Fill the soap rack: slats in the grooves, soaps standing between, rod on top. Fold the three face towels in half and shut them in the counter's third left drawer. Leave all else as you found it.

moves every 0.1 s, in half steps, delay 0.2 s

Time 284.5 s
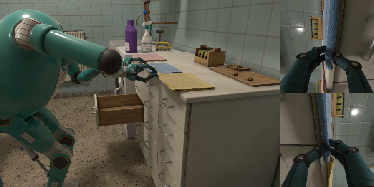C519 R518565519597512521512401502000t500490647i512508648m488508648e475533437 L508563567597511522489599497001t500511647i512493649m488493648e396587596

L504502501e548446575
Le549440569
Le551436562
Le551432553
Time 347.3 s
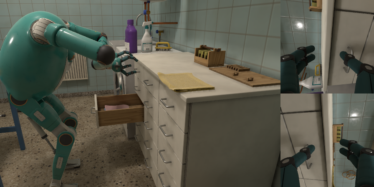C519 R492567573597512522512401502058t500462645i512537646m488537646e461537494 L482566622597512522488599497058t500538645i512463647m488463647e422532679

B499462501
B500460501
B500460500
B500460500
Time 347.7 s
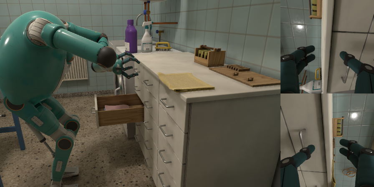C519 R495567558597512522512401503058t500462645i512537646m488537646e464537479 L485566606597512522488599497058t500538645i512463647m488463647e426532663

B500460500
B500459500
B500458500
B500458501
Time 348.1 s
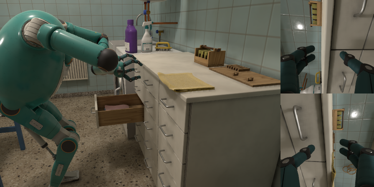C519 R500567539597512522512401503058t500462645i512537646m488537646e469537458 L490566587597512522488599497058t500538645i512463647m488463647e430532642

B500459501
B500459500
B500459500
B500460500
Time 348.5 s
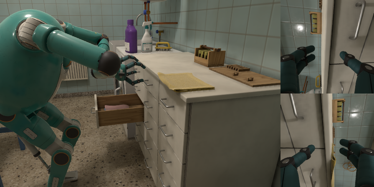C519 R504567522597512523512401502058t500462645i512537646m488537646e473537440 L494566570597512522488599497058t500538645i512463647m488463647e434532625

B500460500
B500460500
B500461500
B500462500
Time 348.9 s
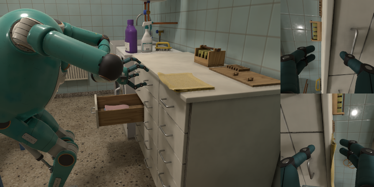C519 R507567507597512523512401503058t500462645i512537646m488537646e476537428 L497566555597512522488599497058t500538645i512463647m488463647e437532612

B500463500
B500464501
B500465501
B500466500
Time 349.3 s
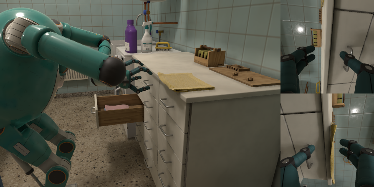C519 R511567491597512523512401502058t500462645i512537646m488537646e480537412 L501566539597512522488599497058t500538645i512463647m488463647e441532596

B500467500
B500468500
B499470500
B499471500
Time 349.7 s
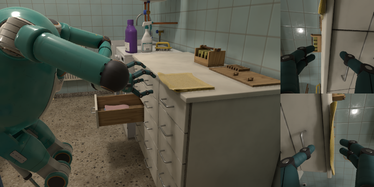C519 R514567475597512523512401503058t500462645i512537646m488537646e484537394 L504566523597512522488599497058t500538645i512463647m488463647e445532578

B500473500
B500475500
B500476500
B500478501
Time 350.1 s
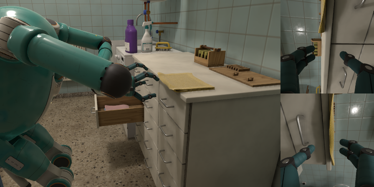C519 R516567464597512523512401502058t500462645i512537646m488537646e486537385 L506566513597512522488599497058t500538645i512463647m488463647e447532569

B500480500
B500481500
B500483500
B500486500
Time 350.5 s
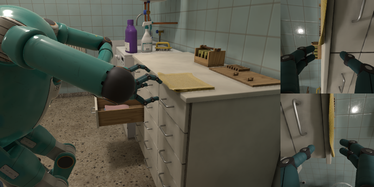C519 R519567455597512523512401502058t500462645i512537646m488537646e488537376 L509566503597512522488599497058t500538645i512463647m488463647e449532560

B500488500
B500490500
B500491500
B500493500
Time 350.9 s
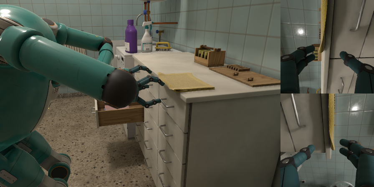C519 R520567449597512523512401503058t500462645i512537646m488537646e490537370 L510566497597512522488599497058t500538645i512463647m488463647e450532554

B500496500
hold
hold
hold
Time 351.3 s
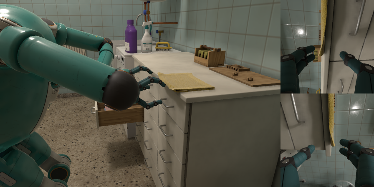C519 R521567446597512523512401502058t500462645i512537646m488537646e490537367 L511566494597512522488599497058t500538645i512463647m488463647e451532551

hold
hold
E500490
E500466
E500437
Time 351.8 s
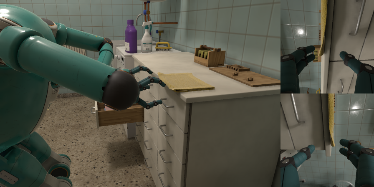C519 R521567446597512523512401503058t500462645i512537646m488537646e490537367 L511566494597512522488599497058t500538645i512463647m488463647e451532551

E500419
E500421
E500445
hold
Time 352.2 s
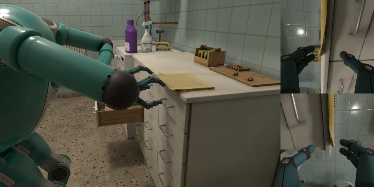C519 R521567446597512523512401503058t500462645i512537646m488537646e490537367 L511566494597512522488599497058t500538645i512463647m488463647e451532551

hold
hold
hold
hold
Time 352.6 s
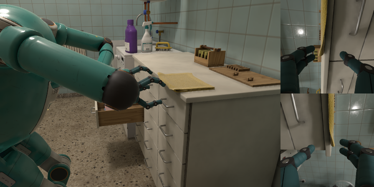C519 R521567446597512523512401503058t500462645i512537646m488537646e490537367 L511566494597512522488599497058t500538645i512463647m488463647e451532551

hold
R517500508500500502500 L517500506500500502500
R533500518 L534500514499500504500
R540498522499500504500 L541500518499500504500
R535500519 L535500515e501482506
R522498512500500502500 L522500510500500502500
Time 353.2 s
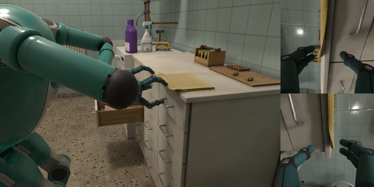C519 R525567448597513523513401503058t500462645i512537646m488537646e491536368 L515566496596514523486599497058t500538645i512463647m488463647e450531552

hold
hold
L500500500
R502500500 L502500500
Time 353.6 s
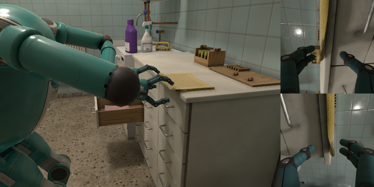C519 R529567450596515522514401503058t500462645i512537646m488537646e491535369 L519566498596515522485599497058t500538645i512463647m488463647e451529553

R512500503 L510498502
R523500506e505488505 L519498505
R531498508 L525498506
R529498507 L523498506
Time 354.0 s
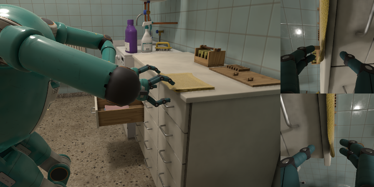C519 R531567451596515523514401503058t500462645i512537646m488537646e491535369 L521566498596515522485599497058t500538645i512463647m488463647e451529553

R517500504 L514498503
R506500501
hold
hold
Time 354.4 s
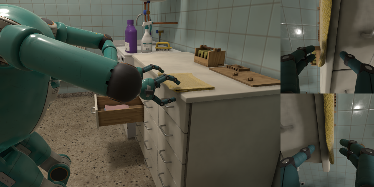C519 R536567452596515523514401503058t500462645i512537646m488537646e492533370 L525565499596515522485599496058t500538645i512463647m488463647e451528553

Rt500505500i500495500m500495500 Lt500495500i500505500m500505500
R500498500 L500498498
R500496500i500495500 Lt500495500i500505500m500505500
Rt500505500i500495500m500495500 L500496500t500495500i500505500m500505500
R502498500t500504500i500495500m500496500 Lt500495500i500505500m500505500
R502498500t500504500i500495500m500496500 L502498500t500495500i500505500m500505500
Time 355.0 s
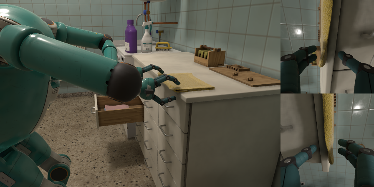C519 R536566452596515523514401503049t500467645i512532646m488533646e492533370 L525565499596515522485599496049t500534645i512468647m488468647e451528553

R502496500t500504500i500495500m500496500 L502498500t500495500i500505500m500505500
Rt500504500i500495500m500496500 Lt500495500i500505500m500505500
R500498500t500504500i500495500m500496500 L500498500t500495500i500505500m500505500
Rt500504500i500495500m500496500 Lt500495500i500505500m500505500
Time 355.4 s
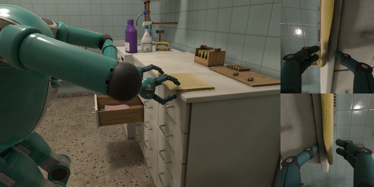C519 R536566452596515523514401503038t500472645i512526646m488527646e492532370 L525564499596515522485599496036t500527645i512474647m488474647e451527553

R500498500t500504500i500495500m500496500 L502498500t500495500i500505500m500505500
Rt500504500i500495500m500496500 Lt500495500i500505500m500505500
R502498500t500504500i500495500m500496500 Lt500495500i500505500m500505500
Rt500504500i500495500m500496500 Lt500495500i500505500m500505500
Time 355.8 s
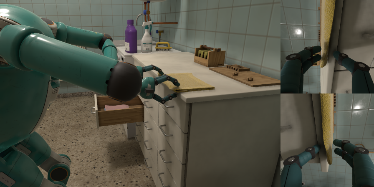C519 R536566452596515523514401503029t500476645i512520646m488523646e492532370 L525564499596515522485599496025t500522645i512480647m488480647e451527553

R502498500t500504500i500495500m500496500 L502498500t500495500i500505500m500505500
Rt500505500i500495500m500496500 Lt500495500i500505500m500505500
Rt500499500i500495500m500496500 Lt500495500i500505500m500505500
R504496499t500500499i500495500m500496501 Lt500494500i500505500m500506500
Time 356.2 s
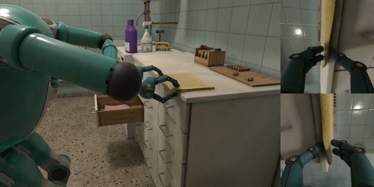C519 R536565452596515523515401503022t500478646i512515647m488519646e492532370 L525564499596516522485599496015t500518646i512485647m488485647e451527553

Rt500500499i500495500m500496500 Lt500494500i500505500m500506500
Rt500501500i500495500m500496500 L506496501t500493500i500506500m500506500
Rt500501500i500495500m500495500 Lt500493499i500506499m500506499
Ri500495500m500495500 Lt500492499i500506500m500507499
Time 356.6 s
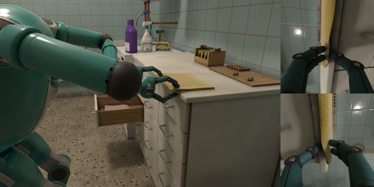C519 R536565452596515523515401503019t500476646i512510647m488514647e492532369 L524564499596516522484599496007t500514647i512490647m488490647e451527553

Rt500501500i500494500m500495500 Lt500491498i500507499m500507499
Ri500494500m500495500 Lm500508499
Ri500493499m500495500 Lt500490498i500508498m500503498
Rm500494500 Lt500490496i500507497m500508497
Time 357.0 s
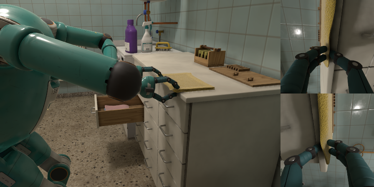C519 R536565452596515523514401503016t500475646i512506648m488509647e492532369 L524564499596516522484599496003t500513648i512493648m488492649e451527553

Rm500494499 Lt500484493i500512495m500512494
Ri500496498m500493499 Lt500479489i500516492m500518492
Rt500504499i500495498m500497499 Lt500479490
R504504501t500510497i500491496m500494497 Li500516492
Rt500516495i500486494m500490495
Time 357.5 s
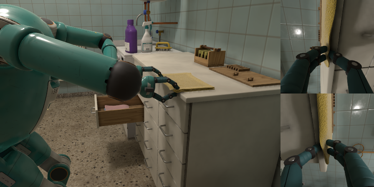C519 R536564452596514523514401503014t500474646i512505648m488505648e492532369 L524563499596516522485599496001t500511647i512494648m488492648e451527553

Rt500520493i500484492m500487493
Ri500484492
Rt500519493
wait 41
R498502500 L504502501
R494502499 L500502502
hold
R494500499 L500502500
hold
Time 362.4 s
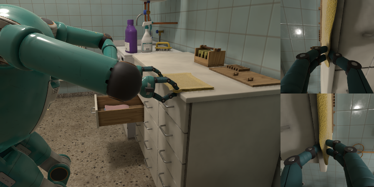C519 R536565452596514522514401503012t500474646i512504648m488504646e492532369 L524563499596515522485599496000t500510647i512494648m488492648e451527553

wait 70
R492500498 L498502500
R488502497
R488504497t500517494
Rm500490496 L498504500
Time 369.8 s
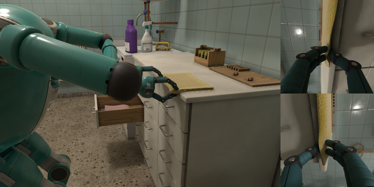C519 R535564452596514522514401503009t500476646i512502647m488502645e492532369 L524563499596515522486599497000t500510646i512494648m488492648e451527553

R496508499i500486493
hold
hold
Rt500512495m500490495
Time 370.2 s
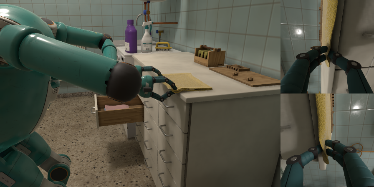C519 R534564451597513522513401503002t500482644i512502647m488501645e492532369 L524563499596515522486599497000t500510646i512494648m488492648e451527553

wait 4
Rt500512496
hold
R496500499497500505500 L498496500499500504500
R490486498495500511500e507478498 L494480499498500510500e502474507
R490470498496500516500t500512495e510464494 L492464498497500514500e502458511
R494462499495500519500 L494456499496500517500
R498456500495500521500 L496456499495500521500
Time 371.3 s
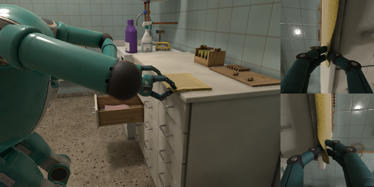C519 R533562451596517522517401504001t500483644i512501647m488500645e493530369 L523562499596518522482598496000t500510646i512494648m488493648e451525554

R498458500495500521500 L498458501495500521500
R496454499494500523500 L498454501495500521500
R492448498493502527500e505444497 L492448500493500527500e496440507
R488450497494502525500e504446499 L488450497494500525500e497440505
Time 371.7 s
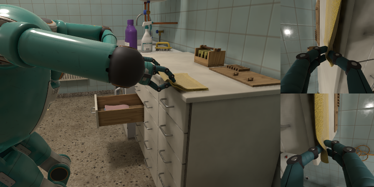C519 R532554451592532522531405507000t500483644i512500646m488500645e494522367 L522553498592532521469595493000t500510646i512494648m488493648e450516556

R490472498497500514500 L490470498496500516500
R496494499
hold
hold
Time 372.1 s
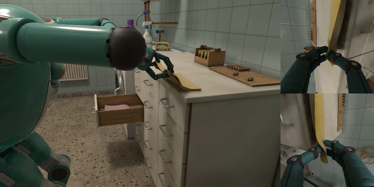C519 R530545451586547520545412511000t500482644i512500646m488500645e495513366 L520544498586547520454588489000t500510647i512494647m488493648e449505558

hold
hold
R488474497497500514500 L488474497497500512500
R477448492493500527500 L477446494494500525500
R469432490492500531500t500513495 L471432493492500531500
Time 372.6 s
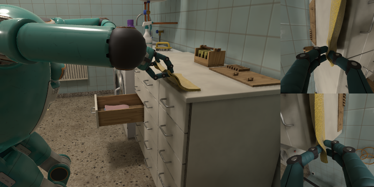C519 R530545451586547520545412511000t500482644i512499646m488500645e495513366 L520544498586547520454588489000t500510647i512494647m488493648e449505558

R469438490492500531500e497444505 L469440492494500532500
R469456492493500527500e497454503 L469456492495500528500
R469472492495500521500 L469472492494500523500
R467482490495500519500 L467480492495500519500
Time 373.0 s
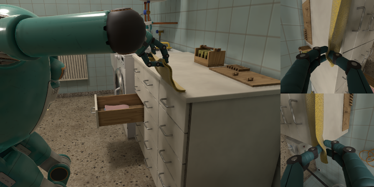C519 R523532449573566517564425515000t500482644i512499646m488499645e494500366 L513531496573566517435575485000t500510647i512495647m488494648e448493557

R467482490496502517500 L467482490496500517500
R467492490496502517500 L467490490496500517500e499482498
R467500490496500517500 L467500490496500517500e499484498
R466506488496500517500 L467504490496498516500
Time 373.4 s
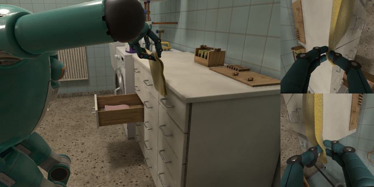C519 R516528447563576515574435517000t500482644i512499646m488499645e494496367 L506527494563577514425564483000t500510647i512495647m488494647e447489557

R468508488496500516500 L467506490496500516500
R481504493 L479504493
hold
R500500500
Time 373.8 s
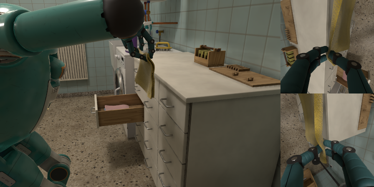C519 R509529445555583513581444518000t500482645i512499646m488499644e494495366 L499528492554583512419556481000t500511647i512495647m488494647e447488557

hold
hold
hold
hold
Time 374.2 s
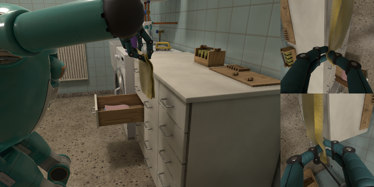C519 R508529445554583513581445519000t500482645i512499646m488499644e494495366 L498528492554584512419555481000t500511647i512495647m488494647e447488556

hold
hold
B500502500
B500505500
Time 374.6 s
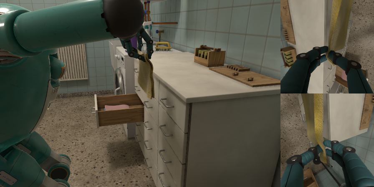C519 R508529445554583513581445518000t500482645i512499646m488499644e494495366 L498528492554584512419555481000t500511647i512495647m488494647e447488556

B500507500
B500509500
B500510500
B500512500
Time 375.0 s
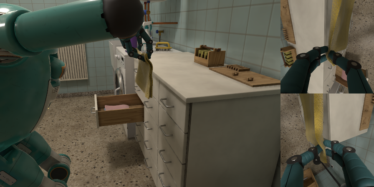C519 R508529446554583513581445518000t500482645i512499646m488499644e493495368 L498528494554584512419555481000t500511647i512495647m488494647e447488558

B500514500
B500517500
B501519500
B501520500
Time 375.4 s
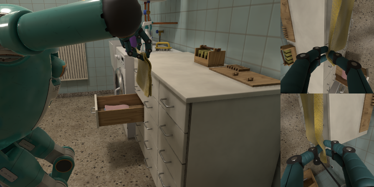C519 R507529452554583513581445518000t500482645i512499646m488499644e492495375 L497528499554584512419555481000t500511647i512495647m488494647e445488565

R500500500 B500522500
B500524500
B500526500
B500527500
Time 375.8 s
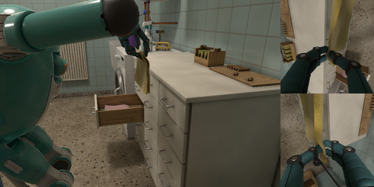C519 R505529460554583513581445518000t500482645i512499646m488499644e491495381 L495528507554584512418555481000t500511647i512495647m488494647e444488571

B500528500
B501530500
B501532500
B500533500
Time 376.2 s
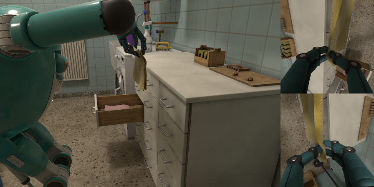C519 R503529471554583513581445519000t500482645i512499646m488499644e488495393 L493528518554584512419555481000t500511647i512495647m488494647e441488583

B500534500
B500535500
B501536499
B501538499
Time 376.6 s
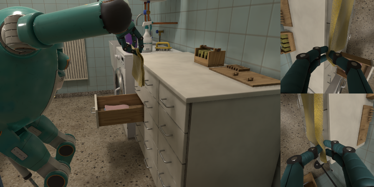C519 R500529485554583513581445519000t500482645i512499646m488499644e485495406 L490528532554584512419555481000t500511647i512495647m488494647e438488596

B501538500
B500539500
B500540500
B500540500
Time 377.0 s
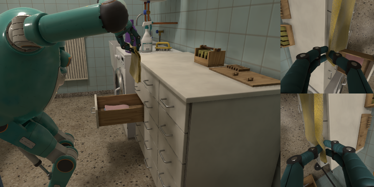C519 R496529500554583513581445518000t500482645i512499646m488499644e482495422 L487528548554584512418555482000t500511647i512495647m488494647e435488612

B501541500
B501541500
B500541500
B500541500
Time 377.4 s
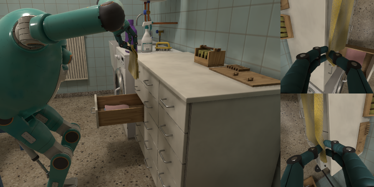C519 R492529519554583513581445518000t500482645i512499646m488499644e477495443 L482528566554584512419555482000t500511647i512495647m488494647e430488633

B501541500
B501541500
B500541500
B500540500
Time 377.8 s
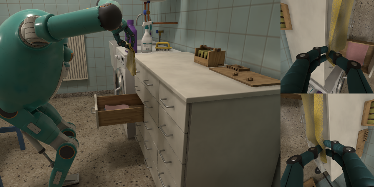C519 R488529537554583513581445518000t500482645i512499646m488499644e473495460 L478528584554584512419555482000t500511647i512495647m488494647e427488651

B500540500
B501540500
B501540500
B501538500
